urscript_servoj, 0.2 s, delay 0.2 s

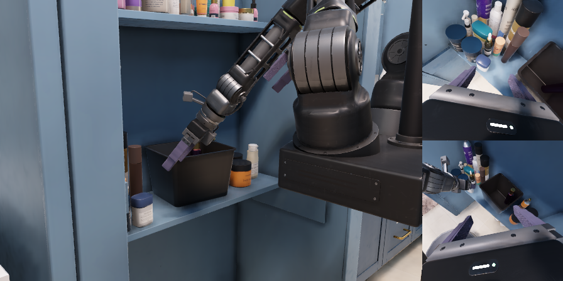R joints 9 -18 9 144 23 23 101, 430 -136 396, 52 39 -76, 77 -61 21, 110. L joints -70 70 -59 125 139 4 107, 532 163 184, 53 31 -78, 51 -86 0, 88. Torso joints 535. Camera -319 839 476, 70 -68 -21, -69 -72 1
servoj([0.1522, -0.3088, 0.1617, 2.5142, 0.3957, 0.4026, 1.7548]) # right
rq_move(0) # right
servoj([-1.2171, 1.2209, -1.0258, 2.1898, 2.4210, 0.0675, 1.8736]) # left
rq_move(50) # left
set_torso([0.535])

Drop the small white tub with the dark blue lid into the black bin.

servoj([0.1515, -0.3072, 0.1605, 2.5148, 0.3965, 0.4010, 1.7530]) # right
servoj([-1.0193, 1.2804, -0.9632, 2.0792, 2.4657, 0.0319, 1.9051]) # left
